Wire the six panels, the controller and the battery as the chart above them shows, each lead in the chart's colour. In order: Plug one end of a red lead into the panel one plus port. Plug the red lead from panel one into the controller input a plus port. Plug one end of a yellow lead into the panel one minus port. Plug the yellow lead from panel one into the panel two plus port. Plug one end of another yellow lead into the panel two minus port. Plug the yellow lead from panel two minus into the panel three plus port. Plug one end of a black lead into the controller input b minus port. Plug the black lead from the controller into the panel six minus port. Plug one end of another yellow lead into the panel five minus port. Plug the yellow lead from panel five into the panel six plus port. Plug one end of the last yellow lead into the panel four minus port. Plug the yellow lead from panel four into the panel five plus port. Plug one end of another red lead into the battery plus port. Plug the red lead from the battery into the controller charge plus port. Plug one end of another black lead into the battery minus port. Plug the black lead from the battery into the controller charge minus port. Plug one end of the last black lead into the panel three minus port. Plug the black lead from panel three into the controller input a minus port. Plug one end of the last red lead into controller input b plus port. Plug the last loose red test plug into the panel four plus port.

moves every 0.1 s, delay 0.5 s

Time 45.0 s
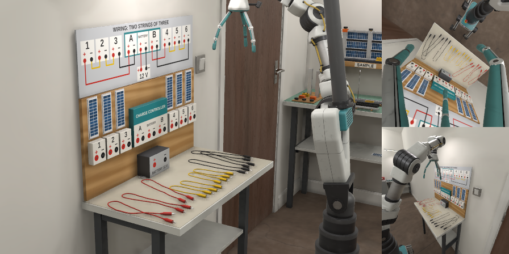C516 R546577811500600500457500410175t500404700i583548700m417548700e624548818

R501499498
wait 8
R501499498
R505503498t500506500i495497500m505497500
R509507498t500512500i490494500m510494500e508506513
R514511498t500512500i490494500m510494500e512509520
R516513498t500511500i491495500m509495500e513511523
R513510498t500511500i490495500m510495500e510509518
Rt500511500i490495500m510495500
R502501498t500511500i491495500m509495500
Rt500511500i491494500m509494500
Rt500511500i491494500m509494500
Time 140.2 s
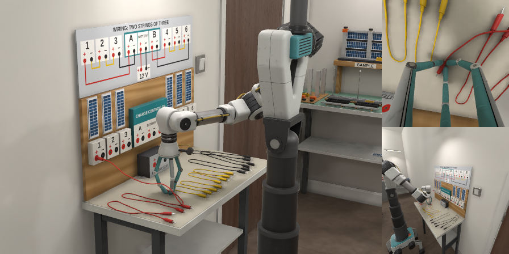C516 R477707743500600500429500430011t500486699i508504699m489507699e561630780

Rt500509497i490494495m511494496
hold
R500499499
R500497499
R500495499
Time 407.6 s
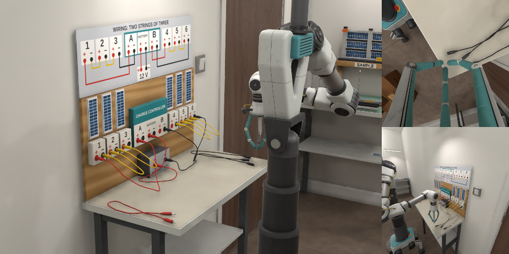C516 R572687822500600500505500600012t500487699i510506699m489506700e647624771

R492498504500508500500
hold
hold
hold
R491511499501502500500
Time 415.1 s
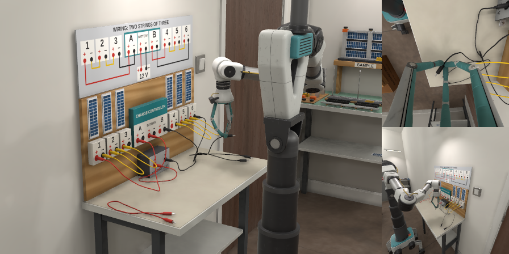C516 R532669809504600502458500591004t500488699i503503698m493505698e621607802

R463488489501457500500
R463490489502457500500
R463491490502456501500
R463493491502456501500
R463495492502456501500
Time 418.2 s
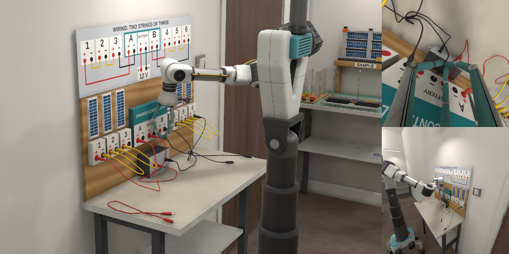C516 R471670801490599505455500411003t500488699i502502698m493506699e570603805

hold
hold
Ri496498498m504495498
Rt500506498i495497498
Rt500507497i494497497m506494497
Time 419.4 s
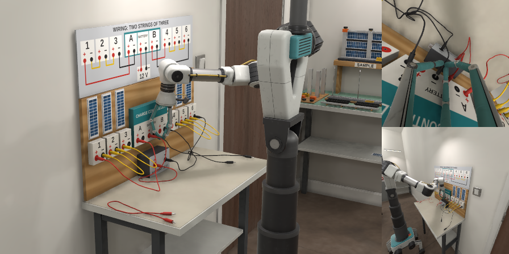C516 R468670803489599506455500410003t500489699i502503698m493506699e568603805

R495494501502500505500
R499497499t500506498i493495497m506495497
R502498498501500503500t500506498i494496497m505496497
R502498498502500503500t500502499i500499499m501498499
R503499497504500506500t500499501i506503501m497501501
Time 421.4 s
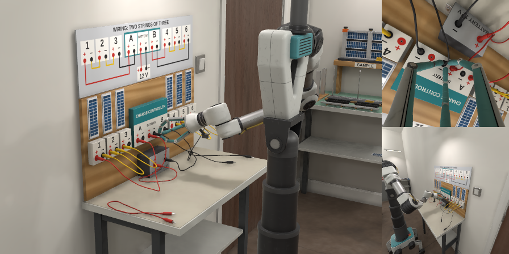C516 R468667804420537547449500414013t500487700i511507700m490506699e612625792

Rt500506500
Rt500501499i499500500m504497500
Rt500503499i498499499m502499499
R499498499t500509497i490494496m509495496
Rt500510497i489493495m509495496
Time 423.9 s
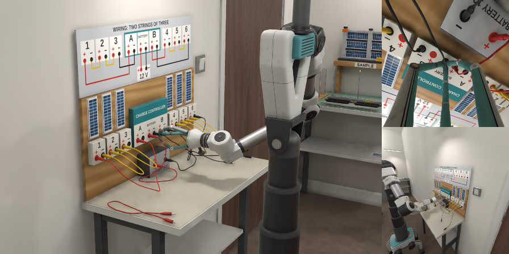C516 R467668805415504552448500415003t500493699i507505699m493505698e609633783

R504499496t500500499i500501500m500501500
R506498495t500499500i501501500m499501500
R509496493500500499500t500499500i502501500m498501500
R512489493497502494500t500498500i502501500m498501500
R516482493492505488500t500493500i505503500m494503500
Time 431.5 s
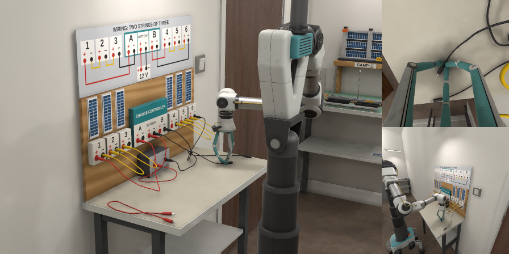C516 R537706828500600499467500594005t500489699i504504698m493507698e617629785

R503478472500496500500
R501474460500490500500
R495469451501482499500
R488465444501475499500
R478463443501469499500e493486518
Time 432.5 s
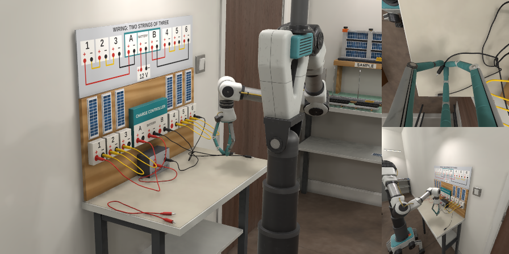C516 R535689809500600501447499585005t500489699i504504698m493507698e623627785

R450473461501462499500t500506498i496496498m504495498e441473525
R448475464501462500500e439472520
R447477467501462500500e439477512
R446478469502462500500e440476508
R444481471502462501500e441480501
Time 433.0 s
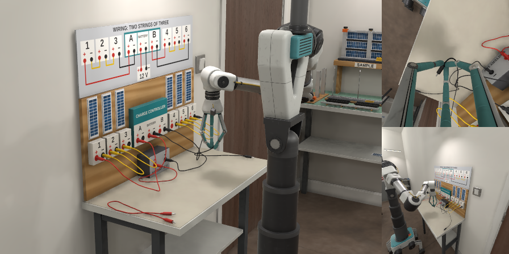C516 R518675788502600504411500545004t500489699i503504698m493506699e609618798

R443483473502462501500
R442486475502462501500
R441488477502462501500
R440492480502461502500
R440497483501461502500
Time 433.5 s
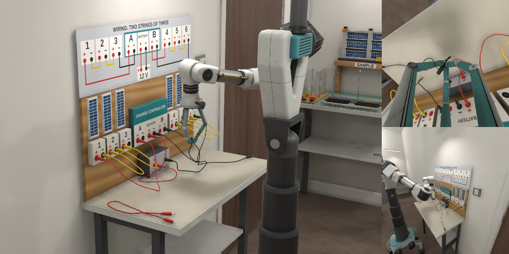C516 R493664773499600507401500485004t500489699i503504698m493507699e575606805

R443504488501464502500
R449510493501469502500
R459514497501478502500t500508498i495496498m506494497
R471516501501487502500t500509497i494495497m507493496
R482513502t500508498i495496498m506494497
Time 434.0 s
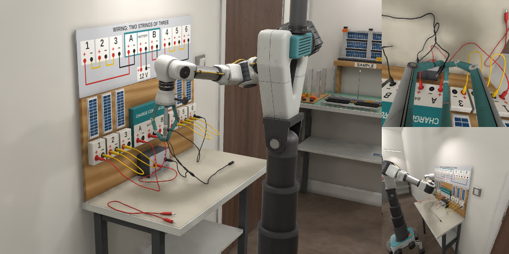C516 R467660764494600508425501433004t500489699i503504698m493507699e552601799

R492508501t500506498i497496499m505495498
hold
R500500499
Rt500507498
hold
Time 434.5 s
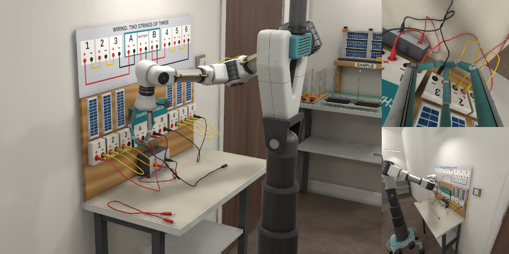C516 R450666763490599506449500414003t500489699i503503698m493506698e542600794

hold
R499501500500502500500
R497503501500504500500
R495503501
R494501501
R495499501
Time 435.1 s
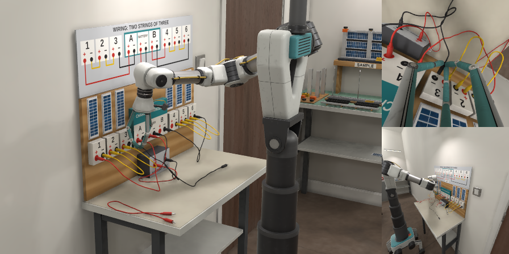C516 R449667763490599506450500414004t500489700i503503698m493507699e541600793

R496498501
R497499501
R497499501
hold
hold
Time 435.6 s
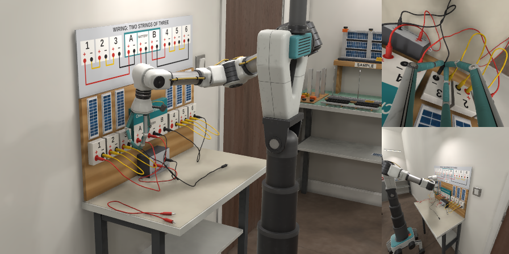C516 R447668764490599506447500415004t500489700i503503698m493507699e540600792

R499498500i495496498m505494498
Rt500508497i494495497m506493497
Rt500509497i493495497m507493497
Rt500510497
R499497499502500503500t500514495i487491494m513489494
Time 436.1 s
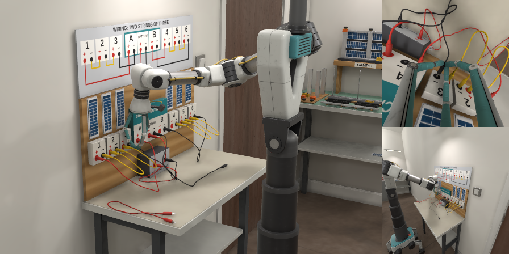C516 R446668765490599506447500415004t500489700i504503699m494507699e539600791

R500496499504500507500t500519492i481488490m519486490
R500495499506500510500
R499494499507500511500
R497495500506500510500t500513496i487492494m512490494
R495495502505500508500t500507499i494496498m505494498
R496496501t500506499m504494498
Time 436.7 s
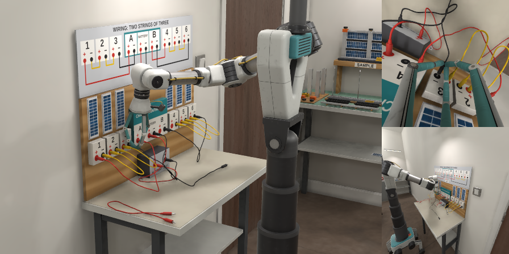C516 R446668765489599507447500415002t500489699i503503698m495506699e540600791

R500498499t500507498i492495497m506493497
R501499498501500502500t500506498i493496497m505494497
R502500498502500503500t500502499i499499499m501497499
R502500497504500506500t500498500i505502500m496499500
R503500497507500511500t500497501i507503501m495500501
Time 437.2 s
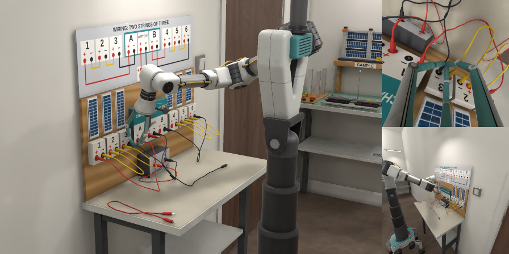C516 R445667766476596515446500416001t500491699i504503699m496506698e544602794

R505502497512500518500t500496501e523513506
R507504496516500525500m497501501
R509506495519500530500i501501500
R509507494521499533500
R508508494521499534500t500501500
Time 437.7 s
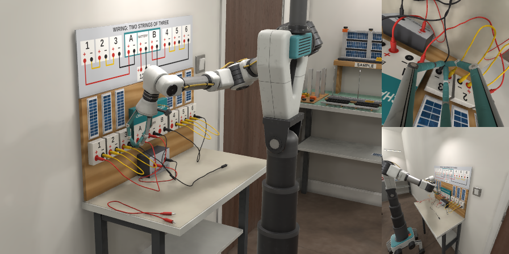C516 R445666766471594518446500416004t500490699i506503699m493505699e546603794

R508509495522499535500
R507510496522499535500e525529485
R506511496522499535500e516526482
R504510495520498532500i500499500e507522481
R503508496516498526500e501518482
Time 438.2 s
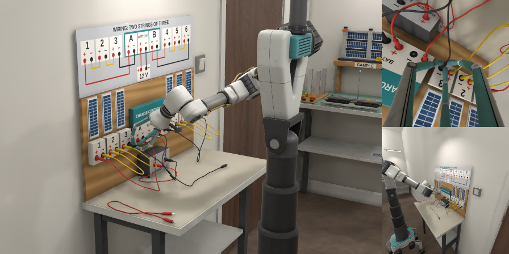C516 R445667766439569539446500416012t500487700i511507700m489506700e558613795

R502505496511498518500
R500502498506499510500
Rt500506500i495498500m505497500
hold
Rt500502500i495497500m505497500
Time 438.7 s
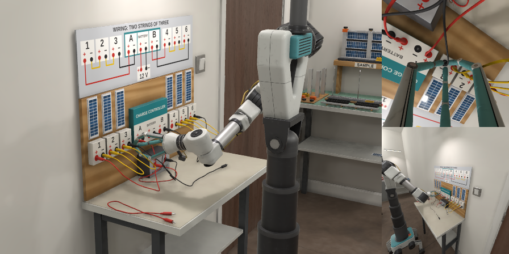C516 R446668767416518552447500415012t500488700i511506700m489506700e568625788

Rt500502499i498498499m502499499
Rt500510496i489493495m510494495
hold
R499498500t500509497
Rt500509497i489493495m510495496
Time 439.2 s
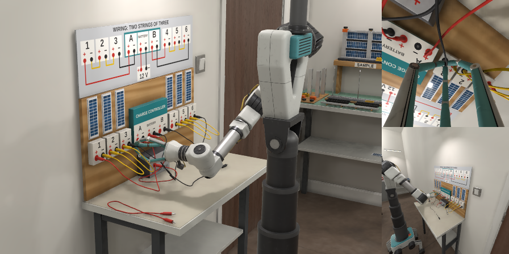C516 R446668766415504552448499414006t500491700i509506700m493504700e567629784

R498497500t500510497i488492495m511494496
R497497501t500511496i486491494m512493495
R495497502t500512496i485490494m513492495
R494498504t500513495i483489493m514492494
R492498506i484490493
R491498507t500508498i490493496m507496498
R490498508
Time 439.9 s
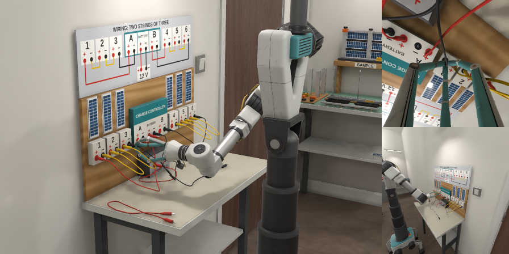C516 R446668766414504552448499414002t500493699i508505700m495503698e567628784

R488498509
R487498511
R486498511
R488499511
hold
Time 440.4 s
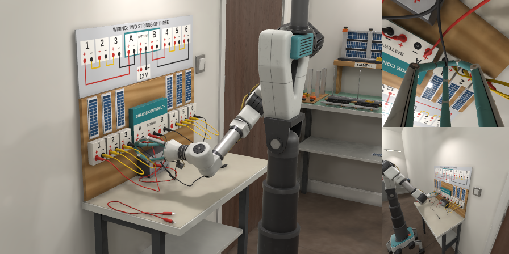C516 R446668766414504551449499414002t500493699i508506700m496503698e567628784

hold
hold
hold
R493500504
R498501499
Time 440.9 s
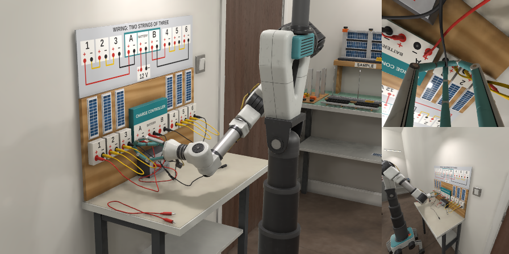C516 R445668767414504551449499414002t500493699i508506699m495503698e566628785

R501501497
R503501496
R504500496t500504498i495495497m504498498
R504500496t500497499i502499499m497502499
R506499495t500492500i506502500m492505500e501498503
R509496493500500499500t500491500i507503500m492505500
R513489494496500493500m494504501
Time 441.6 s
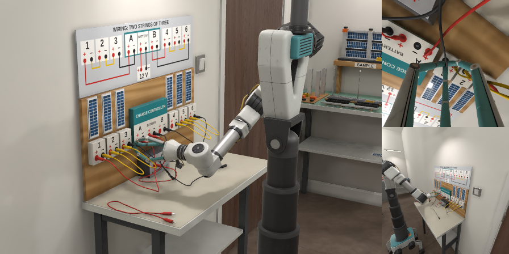C516 R445668767415504552448499414002t500493700i507506700m495503699e567628784

R519482495492500486500t500498500i502501500
R531476500486500477500
R544474505482500471500e533470538
R554476512480500467500e538461542
R560482517480500467500e538456541
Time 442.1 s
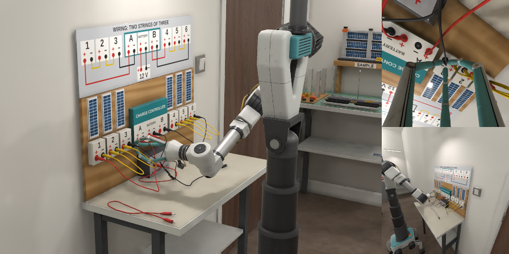C516 R448667765415506552448499415019t500483699i514508699m486508699e568628785

R562488521480504469500e536458535
R562494524480509470500e531461528
R560499526480514472500e527464523
R558502528480517473500
R557506530478519474500
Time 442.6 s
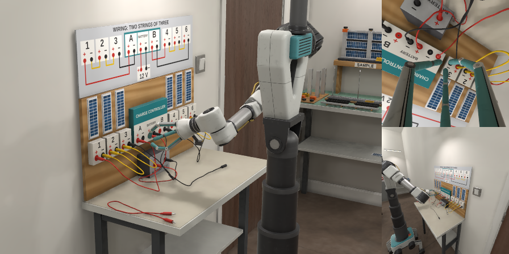C516 R464662768425547546448499415020t500483699i514508699m486509699e578619797

R556508532477521476500
R554511533476522477500
R553514534475523479500t500503500i498499500m502498500
R552516535476525483500t500502499i497498499m503498499
R552519536478527488500t500508497i490494496m510494496
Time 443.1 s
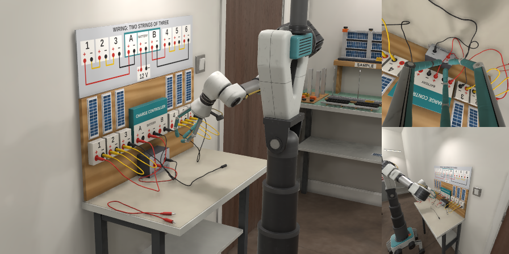C516 R492663779459584535434499424020t500483699i514508699m486509699e592603809

R553524536485531493500t500500501i499500500m501500500
R553527536493534497500t500505499i494497498m506496498
R548530535498537499500t500497502i504502503m496502503
R539532535500540500500t500503499i497498499m503498499
R525531533500542500500t500498501i504502502m496502502
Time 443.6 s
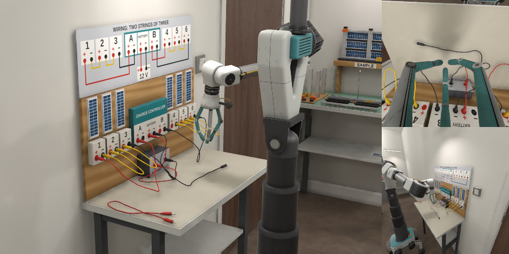C516 R517670793495599509413500451015t500486699i512507699m488507699e606589814

R511529532500543500500i502501501
R495521528501539500500e491508501
R483514524501534500500
R478506519501523500500
R479501514
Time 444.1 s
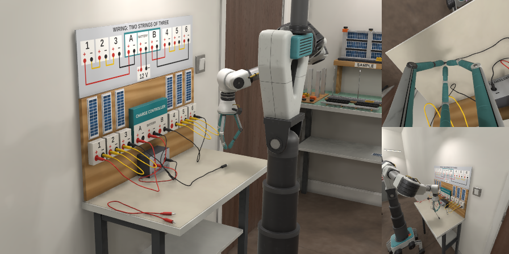C516 R537683809500600499400500502007t500489699i508505698m492505698e623580813

R486498508500505500500
R493497503
hold
hold
hold
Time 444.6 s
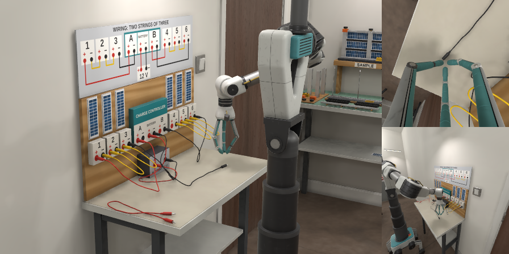C516 R534691820500600500414500550012t500488699i511506700m489506699e620583813

R500511490501506500500
R499524482501512500500
R499534479501514500500
R498534483501511500500
R500527489501507500500
R500519494
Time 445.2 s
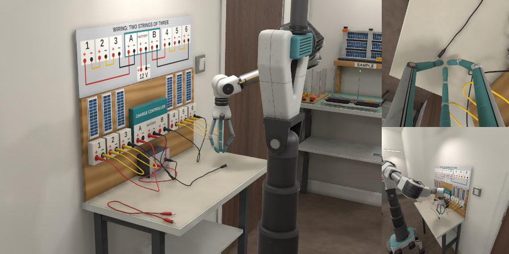C516 R531691822500600500416500554012t500488699i511506700m489506699e617586813

R501512497
R500508498
R500505499
Rt500499500i497499500m503499500
Ri495497500m504498500
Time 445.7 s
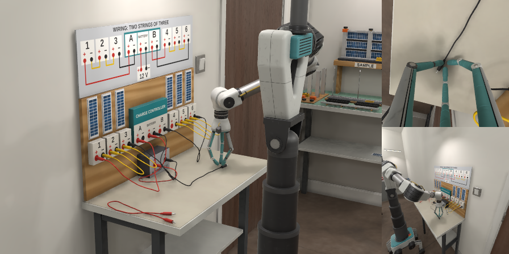C516 R531704816501600501424500565012t500488699i511506700m489506699e614592812

R501499499m500499500
Ri495498500m499500500
Ri495497500
Rt500502500i497499499m505497499
Rt500507498i493495497m510494497
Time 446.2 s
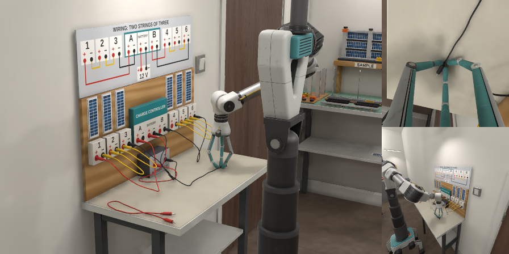C516 R530706816500600501425500566012t500486699i510505700m490506700e613594811

Rt500509497i491495495m511493495
Ri493495496m508494496
Rt500509497i491495496m509493496
hold
R500498499
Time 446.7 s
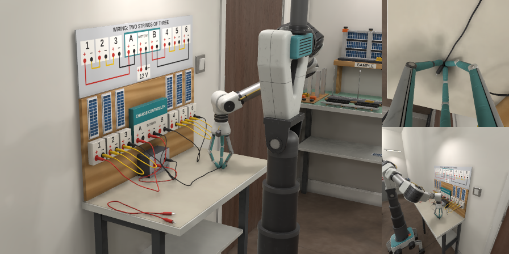C516 R531706816500600501425500566007t500486700i504503700m492505699e613594811

R500497499
R500494499
R500491499
R500487498
R500484498
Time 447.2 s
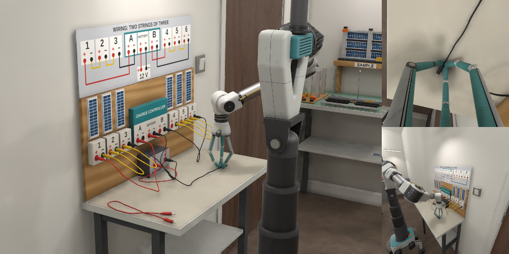C516 R531707816500600501425500566003t500487699i503502698m494505699e613594811

R502481494
R506479487500499500500
R508475476500496500500
R507470466500489500500
R501463459501481499500
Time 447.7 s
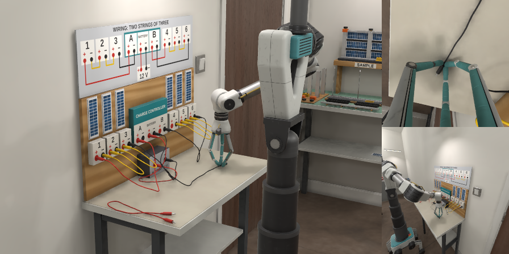C516 R531704816500600501425500566003t500487699i503502698m494505699e614593811

R491458455501474499500
R480455456501469499500
R470456459502466499500e473503505
R461459465502464499500
R456463470503463499500
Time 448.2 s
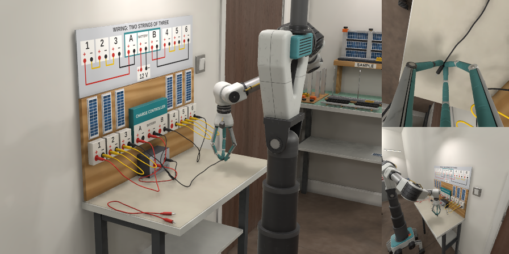C516 R533694807500600501420499560003t500487699i503502698m493505699e618589812

R451466474502463499500
R448469478503463500500
R445472482503463500500
R443476484503463501500
R441479487502463501500
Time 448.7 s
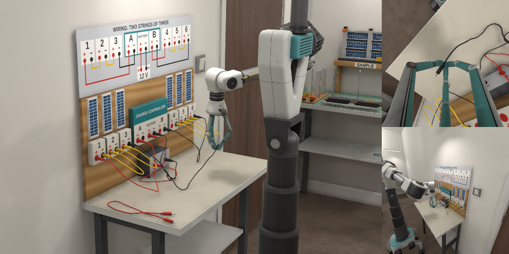C516 R522676791500600504401499516003t500487699i503502698m494505699e610589814

R440483490502463502500
R439488494502463502500e452494493
R438494497503463502500e454494491
R440501500502466502500e458495490
R447509503502472502500
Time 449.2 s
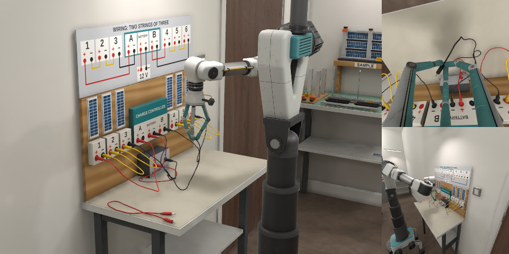C516 R499664783497600507408500462003t500487699i503502698m494505699e587593813

R458515505501480502500
R471517506501489502500
R483514504
hold
R498502500
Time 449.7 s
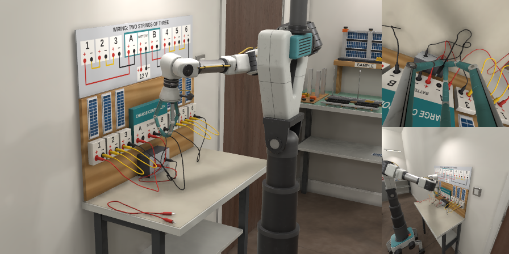C516 R472661781491599506440500420003t500487699i503502698m494505699e565591810

hold
hold
hold
R498499499500501500500
R496500500500502500500
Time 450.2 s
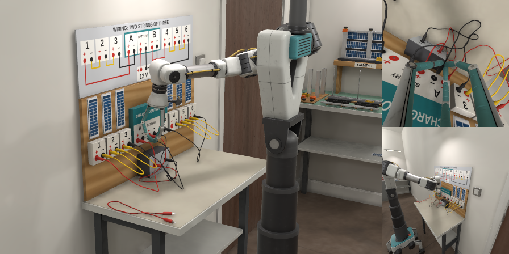C516 R461667783489599506451500413003t500487699i503502698m494505699e557593806

R495500501
R495499501501502500500
R496498501
R496498501
R496499501
R497499501
hold
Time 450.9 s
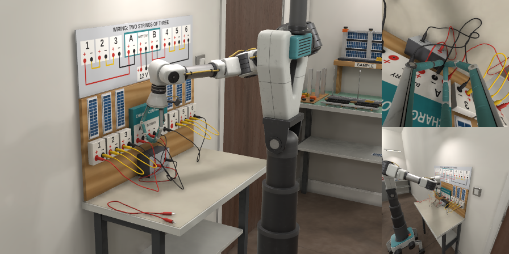C516 R460668784489599506450499413003t500487699i503502698m494505699e556593805

R498498500
hold
hold
R502498498
R506498496
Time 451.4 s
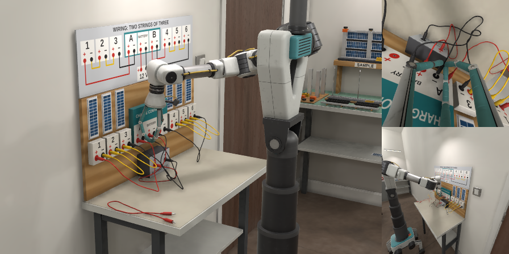C516 R459668785489599507449500414003t500487699i503502698m494505699e555593805

R508497495
R508497494
R505496495
hold
R501498498
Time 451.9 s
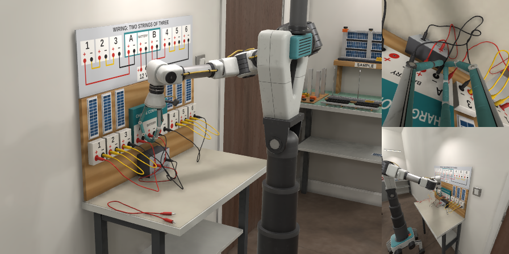C516 R459668785489599507449500414003t500487699i503502698m494505699e555593805

hold
hold
hold
R499501500499499499500
R497503501
